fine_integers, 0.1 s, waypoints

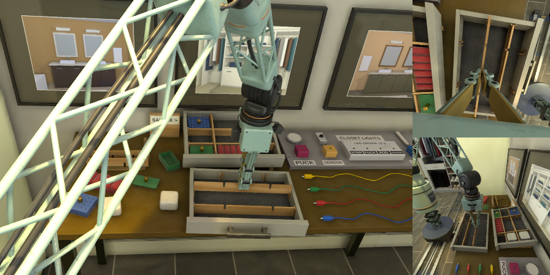R 746 -495 836, 0 0 -100, -100 7 0, 4. Camera -110 -227 1633, 80 -13 -58, -10 -99 7
74563,-49460,83614,-21396,22996,96,352

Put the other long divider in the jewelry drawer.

74534,-49464,80919,-21342,22930,243,0
